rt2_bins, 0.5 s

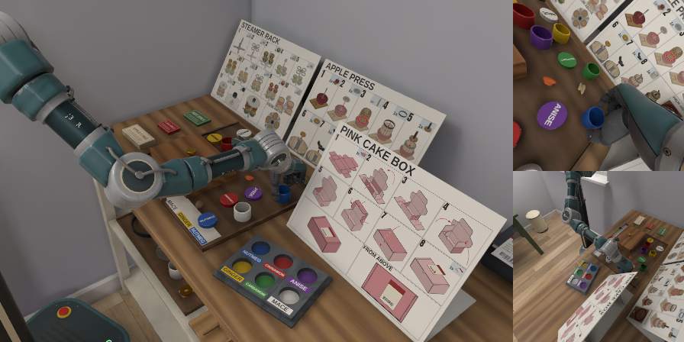R 491 -545 40, 0 -1 -100, 100 0 0, 35, tips 15 12 125, 14 82 126, 6 43 73, -10 40 64, -21 39 58. Base. Camera -353 -976 812, 68 42 -60, 53 -85 1

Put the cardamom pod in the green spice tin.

0 128 128 150 128 128 128 162 128 128 128 128 127 128 128 128 129 128 128 129 128 128 129 128 128 128
